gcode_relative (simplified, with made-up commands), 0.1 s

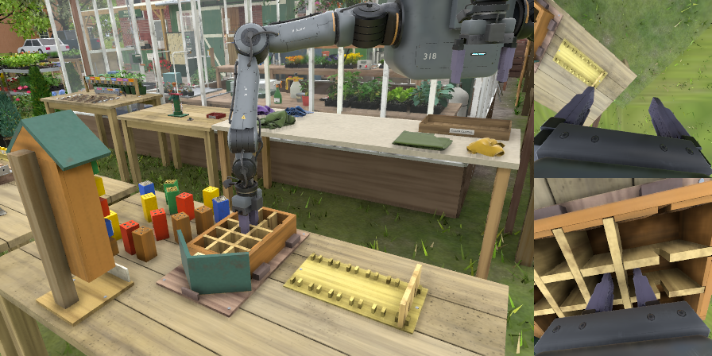R 208 -612 74, 0 0 -100, -86 50 0, 36. L 318 -40 527, 0 0 -100, 0 100 0, 94. Base. Camera 1220 -489 657, -92 -5 -38, -4 100 -5

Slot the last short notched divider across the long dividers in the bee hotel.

T1 G91 G1 X0.0 Y0.0 Z0.0 A0.0 B0.0 C0.0 S36.2
